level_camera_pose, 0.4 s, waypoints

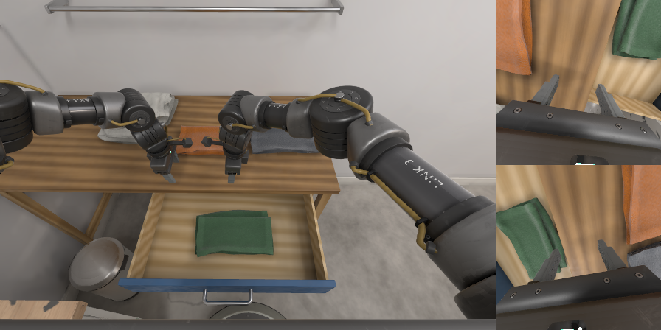R -56 625 469, -12 98 15, 1 -15 99, 71. L -256 626 471, 4 99 14, -2 14 -99, 70. Base. Head 0 52. Camera 1520, 0 79 62, 100 0 0
R486656367488598515501485599071 L436656368504599514498514401070 B500500500 E500500

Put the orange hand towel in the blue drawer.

R486657368488598514501486599071 L436657369504599513498514401070 B579500500
